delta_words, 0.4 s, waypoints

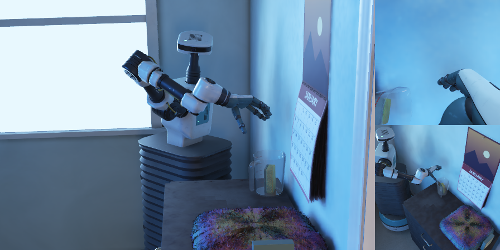R 228 476 1813, 54 78 -31, 72 -24 65, 96, tips 15 -12 123, 21 104 125, 4 106 125, -13 107 122, -29 104 102. Camera 1605, -1 25 97, 100 3 0

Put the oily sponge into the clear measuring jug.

done
